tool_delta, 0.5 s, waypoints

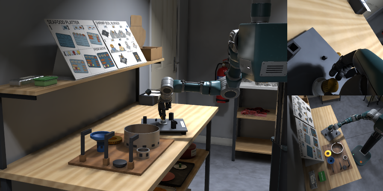R 110 495 1965, 9 100 4, -15 -3 99, 30, tips 16 24 124, 24 69 125, 6 69 125, -10 41 61, -22 40 55. Base. Camera 1390, 0 19 98, 100 0 0

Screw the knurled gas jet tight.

R499497499493507390501t500500500i500500500m500500500r500500504l500500503 B500500500
